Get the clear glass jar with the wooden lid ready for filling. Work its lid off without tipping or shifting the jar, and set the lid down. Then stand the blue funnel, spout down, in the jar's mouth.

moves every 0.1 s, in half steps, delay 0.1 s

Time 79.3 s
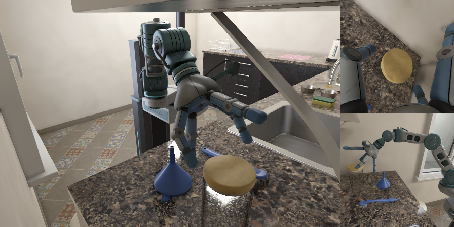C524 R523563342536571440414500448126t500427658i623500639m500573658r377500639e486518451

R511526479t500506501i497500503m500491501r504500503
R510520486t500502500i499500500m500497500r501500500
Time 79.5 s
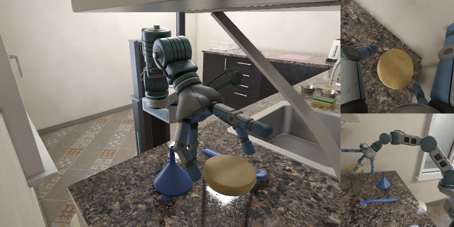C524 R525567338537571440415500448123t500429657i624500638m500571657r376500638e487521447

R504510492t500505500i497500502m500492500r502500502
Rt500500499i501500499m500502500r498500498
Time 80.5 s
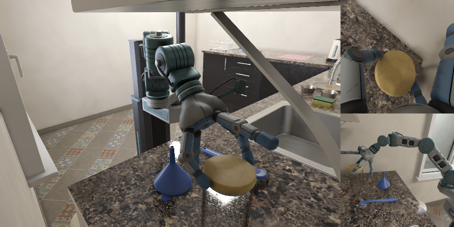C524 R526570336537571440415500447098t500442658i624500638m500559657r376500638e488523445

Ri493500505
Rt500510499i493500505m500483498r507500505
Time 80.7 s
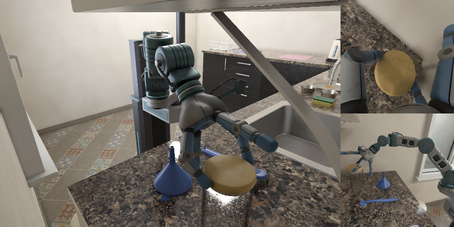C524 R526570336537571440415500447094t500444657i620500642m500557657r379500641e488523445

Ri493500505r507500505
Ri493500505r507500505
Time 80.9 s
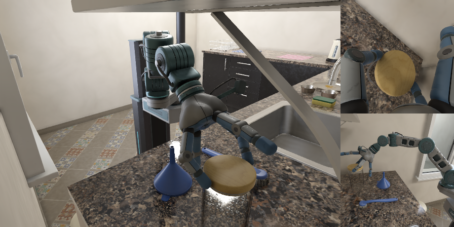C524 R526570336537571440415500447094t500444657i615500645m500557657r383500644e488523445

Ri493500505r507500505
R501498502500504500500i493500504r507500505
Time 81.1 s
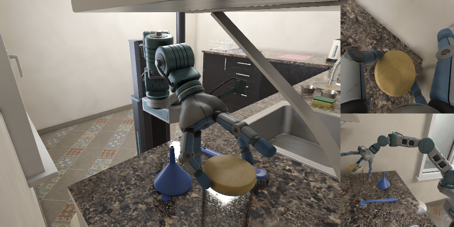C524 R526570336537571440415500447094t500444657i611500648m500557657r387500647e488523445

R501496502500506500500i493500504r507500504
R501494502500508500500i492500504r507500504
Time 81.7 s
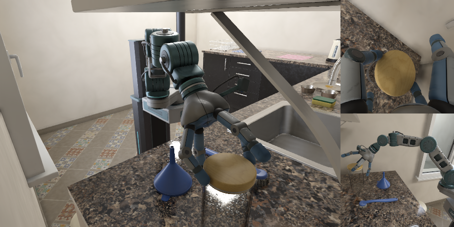C524 R526568336532571437411500454094t500444657i599500655m500557657r400500654e490520447

R500488500500508500500
R502484506500506500500
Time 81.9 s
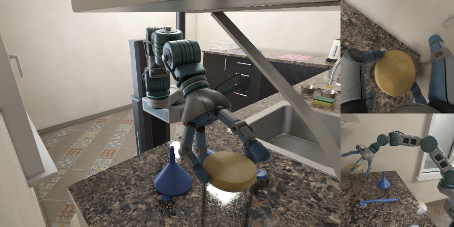C524 R526567336531571436410500457094t500444657i598500656m500557657r402500656e491520448

R499480509
R494480513500502500500
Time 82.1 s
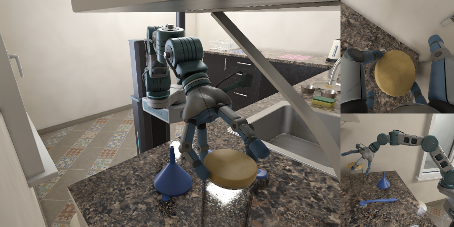C524 R526566337529571436409500459094t500444657i598500656m500557657r402500656e492519449

R490482514
R495488510
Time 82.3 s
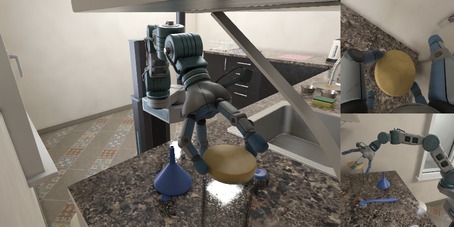C524 R526564338529571435408500460094t500444657i598500656m500557657r403500656e491518450

hold
hold
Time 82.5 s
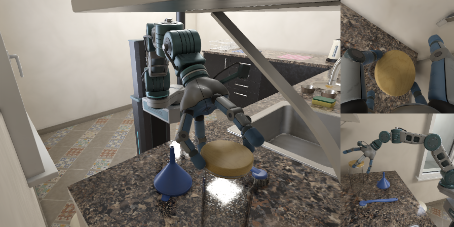C524 R525562339529571435408500460094t500444657i598500656m500557657r403500656e491517451

hold
hold
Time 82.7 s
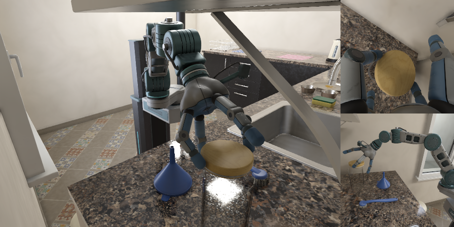C524 R525562339529571435408500460094t500444657i598500656m500557657r403500656e491517451

R486488509498512501500t500509499m500486498e498492518
R472474517498526501500t500508499m500487498
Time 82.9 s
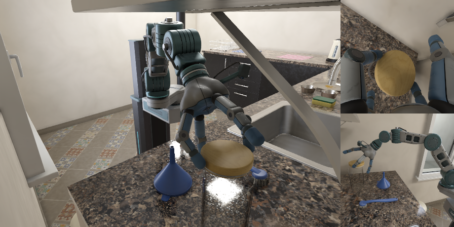C524 R525562339528571435408500461094t500444657i598500656m500557657r403500656e491517451

R457460529496538500500t500507499m500488499
R447460535497546499500m500489499
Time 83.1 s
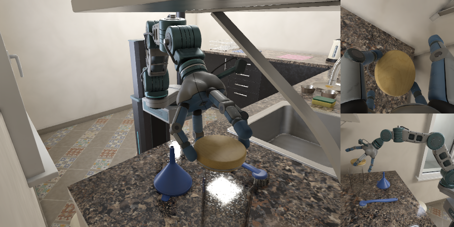C524 R521559341521570432404500471094t500444657i598500656m500557657r403500656e491515455

R433474542500552500500t500506500
R421488546503554501500i500500499r499500499
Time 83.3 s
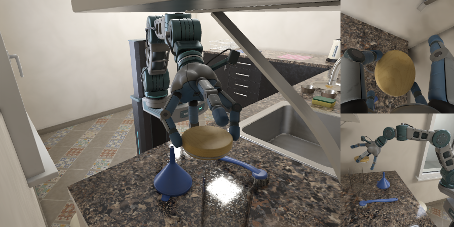C524 R514555345509569428401501488094t500444657i598500656m500557657r403500656e491511461

R416504549506552500500i501500499m500490499
R414514549508548499500i502500499r498500499
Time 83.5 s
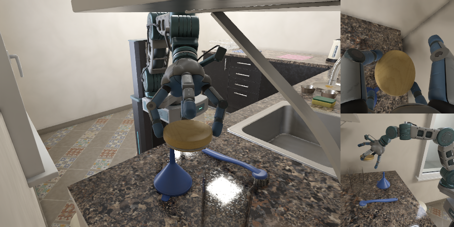C524 R505554350495570429400501507094t500443658i597500656m500557657r402500656e492508465

R412524550510546498500r498500499
R412530550510546498500
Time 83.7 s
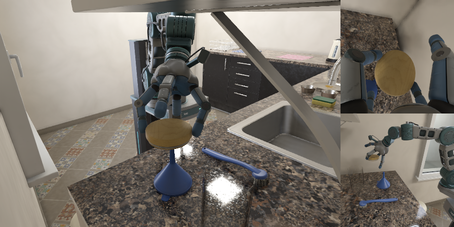C524 R496556355485572432403502524095t500444658i599500655m500557657r401500655e492506468

R419546545514540497500i502500499r498500499
R425560541515534494500
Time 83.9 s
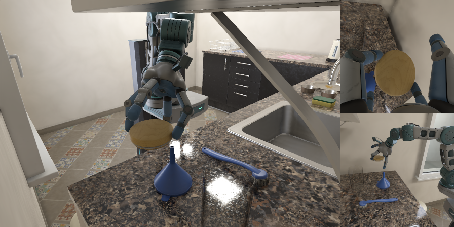C524 R486560360475574438408502539094t500444658i600500655m500557657r400500655e491506469

R432572536516530492500e478512487
R436576535517528489500
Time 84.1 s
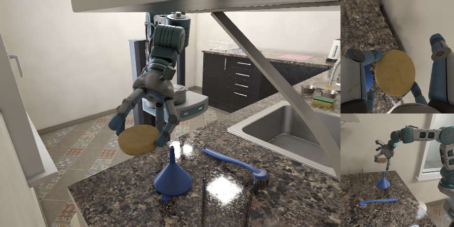C524 R479567364470578445413502549094t500444658i601500654m500557657r399500654e490506469

R438580534517524489500
R440580533515524490500
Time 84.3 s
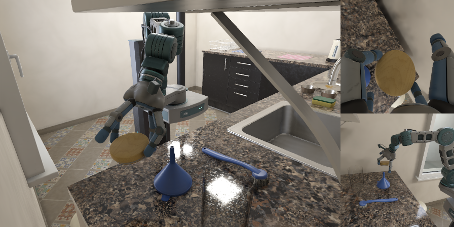C524 R472575368469583454418501558094t500444658i601500654m500557657r399500654e487507467

R441578531517522487500
R446574527518520485500t500506499i501500499r499500499
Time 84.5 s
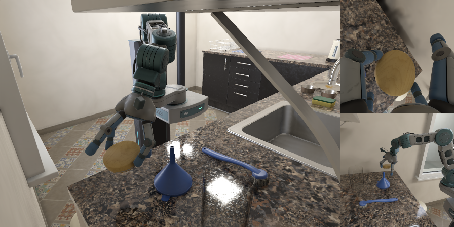C524 R465584371468586461424501565095t500444658i601500654m500557657r399500654e485509465

R457568516521514482500
R472560504524508478500
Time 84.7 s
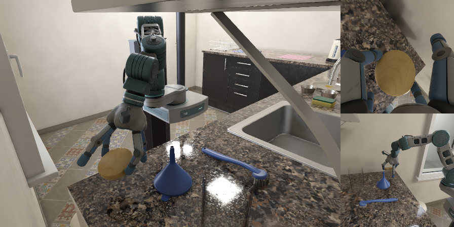C524 R460592374471591470428500570094t500444657i601500654m500557657r399500654e482511462

R482548496521504477500
R489536493516502481500
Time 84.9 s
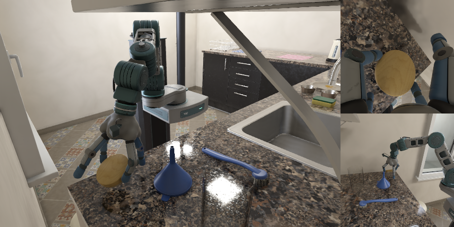C524 R457598374478595479430499572094t500444657i602500653m500557657r398500653e479514457

R497526499515500484500
R506520504513498484500
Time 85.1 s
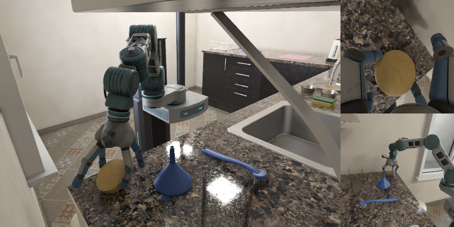C524 R457602374484597485431500572094t500444657i602500653m500557657r398500653e476518453

R508518505511500485500
R507516506512500487500
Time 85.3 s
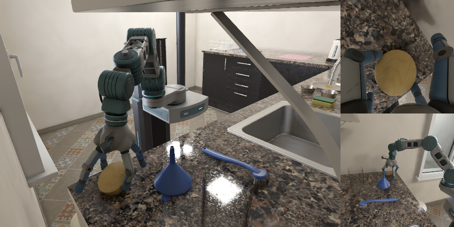C524 R458604375489599490430500571094t500444657i602500653m500557657r398500653e475520450

R507516506510500488500
R504514505507500491500
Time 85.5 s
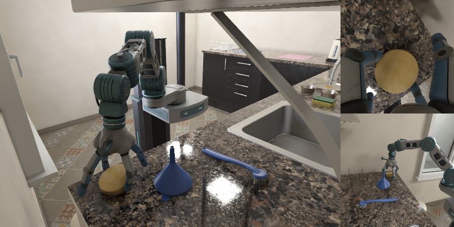C524 R458606375494600494430500572094t500444657i602500653m500557657r398500653e474522448

R502510506506500493500
R503508503506500493500
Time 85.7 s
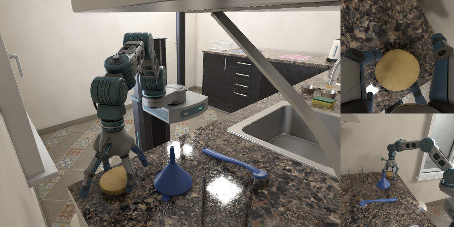C524 R459607376496600497430500572094t500444657i602500653m500557657r398500653e472524447

hold
R500502500
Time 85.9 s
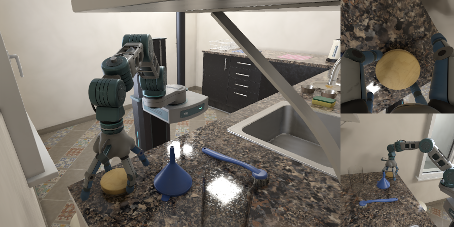C524 R459608376499600499430500572094t500444657i602500653m500557657r398500653e472525446

hold
hold
Rt500503500m500493500
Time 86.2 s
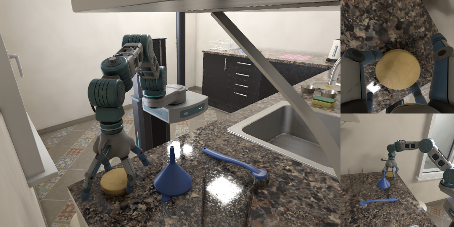C524 R459608376499600499430500572094t500444657i602500653m500557657r398500653e471525446

Rt500495503i498500502m500504503r502500502
Rt500478503i495500503m500515503r505500503
Rt500469501i493500504m500531501r507500504
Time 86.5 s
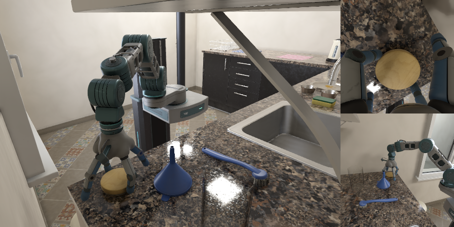C524 R459608376499600499430500572100t500440659i601500654m500559659r399500654e471525446

Rt500471498i493500503m500531498r507500503
Rt500484497
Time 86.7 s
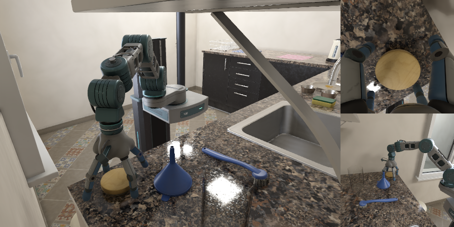C524 R459608376499600499430500572142t500417660i597500656m500578661r403500657e471525446

hold
hold
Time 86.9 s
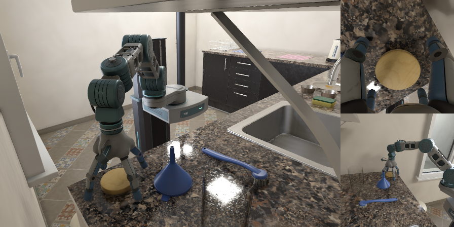C524 R459608376499600499430500572160t500407658i594500658m500591658r406500658e471525446

hold
R500474500t500505500i495500500m500496500r505500500
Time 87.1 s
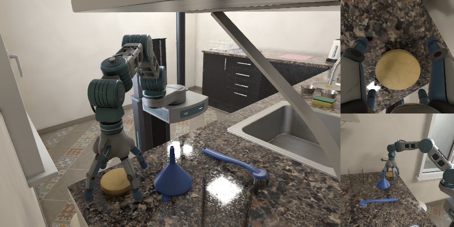C524 R459608376499600499430500572160t500407658i593500658m500593658r407500658e471525446

R503448501498498501500t500511500i489500500m500490500r510500500
R508426505497486503500t500511500i489500500m500489500r511500500
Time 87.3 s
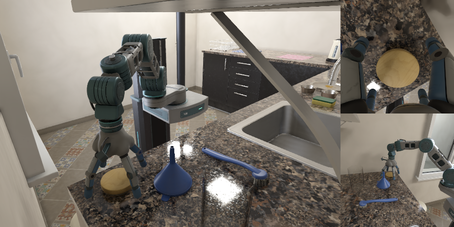C524 R459604376499600499430500572160t500410658i590500658m500590658r410500658e471525446

R515422511495472508500t500511499i490500499m500490499r510500499e516468530
R521436516492460512500t500511499i490500499m500490499r510500499
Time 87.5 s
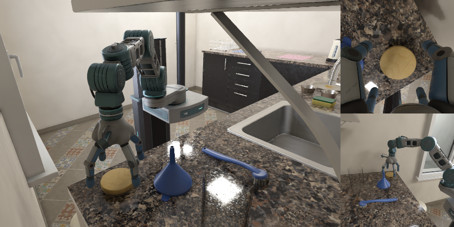C524 R460596377497600497425500567145t500419658i582500658m500582658r417500658e473522449

R522456519490454514500t500512500i489500500m500490500r510500500
R524468519490452514500t500506500i489500500m500489500r511500500
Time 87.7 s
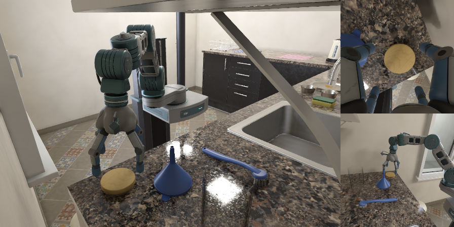C524 R462590379494599492416499554131t500426657i576500657m500576658r424500658e474518453

R524470519490450514500t500506500i491500500m500491500r509500500
R523470521489450515500t500505500i496500500m500496500r504500500
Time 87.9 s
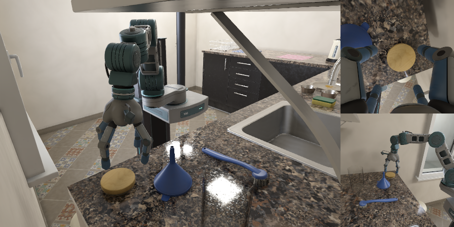C524 R465587380490599487408496538120t500431657i570500658m500570658r430500658e476513458

R525470521489450515500t500506500i495500500m500496500r504500500
R526470518490450514500t500506500i495500500m500496500r505500500
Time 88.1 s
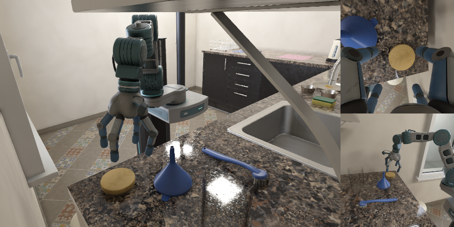C524 R467584383488597480402492520114t500434657i567500658m500567658r432500658e477510465

R527472515490452514500t500505500i490500500m500490500r510500500
R531480514489452515500t500505500i495500500m500496500r505500500
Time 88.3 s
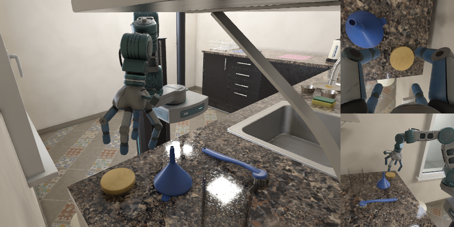C524 R470581384487596474401487502108t500438657i564500658m500565658r436500658e478507470

R536486512489450515500t500505500i495500500m500491500r505500500
R540490509490450514500t500505500i495500500m500495500r505500500
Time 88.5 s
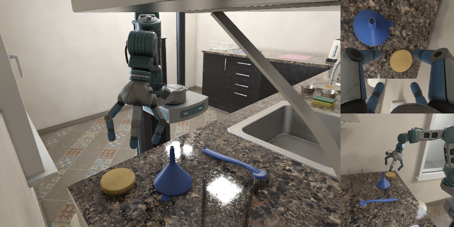C524 R473579385487594467403481485100t500441657i559500658m500561658r440500658e478504476

R542492504490450514500t500505500i495500500m500490500r510500500
R542494504490450512500t500505500i495500500m500495500r505500500
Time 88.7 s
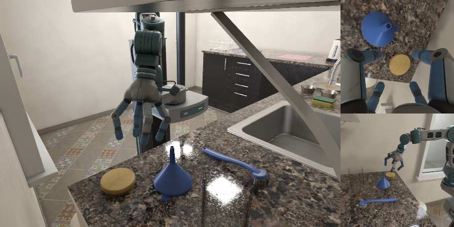C524 R477578386488592462408475468093t500444657i557500658m500556658r443500658e478503480

R543494505490450512500t500505500i495500500m500495500r505500500
R543494505489452515500t500505500i495500500m500495500r505500500
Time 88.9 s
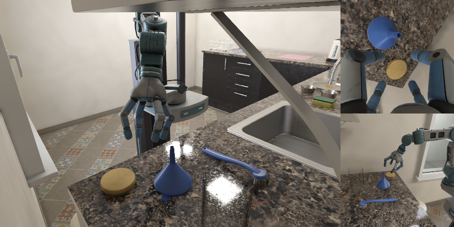C524 R482577386492590456417469453086t500447657i554500658m500552658r447500658e478502483

R544496503489452515500t500505500i495500500m500494500r505500500
R542496504490452512500t500505500i495500500m500494500r505500500
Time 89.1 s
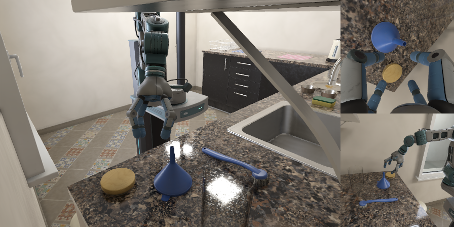C524 R487576387495587451429462441080t500450657i551500658m500550658r450500658e478501486

R536496504492454512500t500505500i495500500m500494500r506500500
R531494503491460510500t500505500i495500500m500494500r506500500
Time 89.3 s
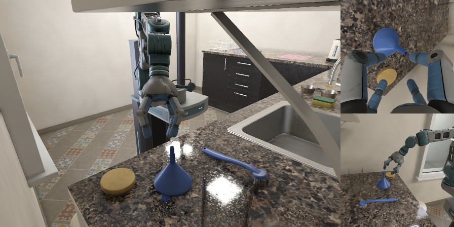C524 R491576387500585447442457431073t500454657i548500658m500546658r452500658e477501489

R529496502493468509500t500505500i495500500m500494500r506500500
R522498502494474507500t500505500i494500500r505500500e490504508
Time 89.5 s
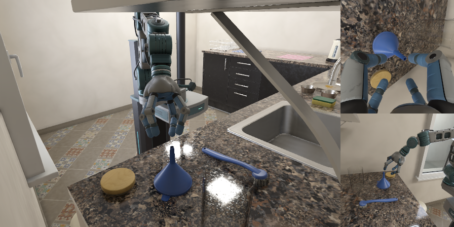C524 R495575387504583445454453425067t500457657i545500658m500542658r456500658e477500491

R518498502495480504500t500501500i498500499m500498499r502500499
Rt500504499i494500498m500493498r507500498
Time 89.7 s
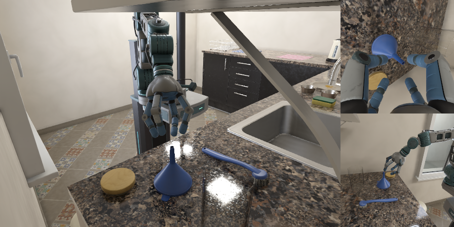C524 R497575388507582444462450422061t500460657i542500658m500540658r459500658e476501491

R504498499500496500500t500501500i498500500m500500499r501500500
Rm500501500
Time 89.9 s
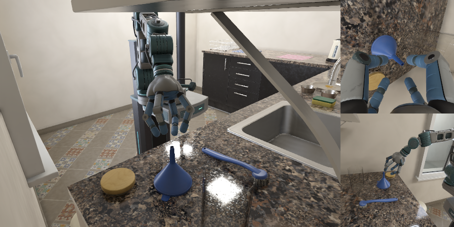C524 R498575388508582443464449422057t500461657i540500657m500537657r462500657e475501492

R498500501500500500500i500500501m500503501
hold
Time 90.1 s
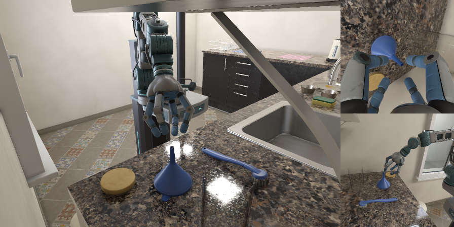C524 R498575388509582443465449421058t500461657i540500657m500538657r461500657e475501492

hold
R502512489t500505500i495500500m500495500r505500500
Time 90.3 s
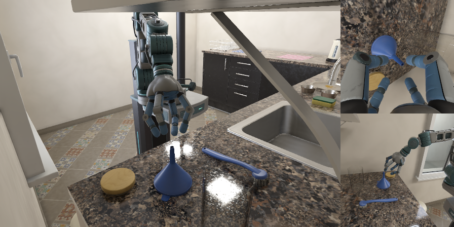C524 R498575388509582443465449421060t500461657i540500657m500539657r461500658e475501492

R505526479t500503500i495500499m500495499r505500499
R507538472t500504500i496500500m500496500r504500500
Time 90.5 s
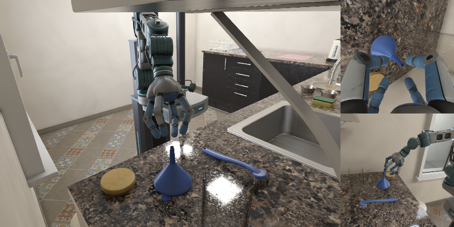C524 R498576386509582443465449421055t500463657i537500657m500537657r463500658e476501491

R505542473t500505500i495500500m500495500r505500500
R504538475
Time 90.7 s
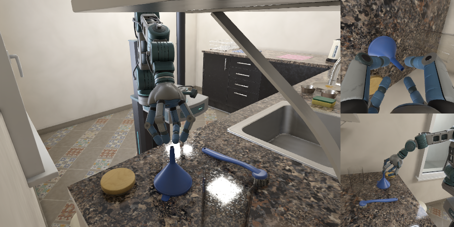C524 R499581383508582444465450421051t500465657i535500657m500535657r465500657e477502487

R503532480t500505500i495500500m500495500r505500500
R501526487t500501500i499500500m500499500r501500500
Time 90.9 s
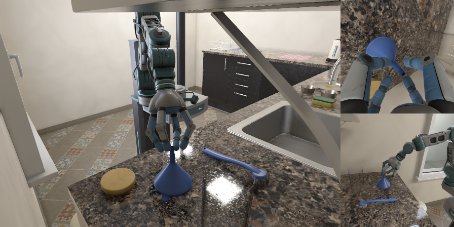C524 R499585381509582444465450421044t500469657i532500657m500532657r468500657e478503483

R501518491t500504499i494500498m500494498r506500498
R500510496t500501500i498500500m500498500r502500500
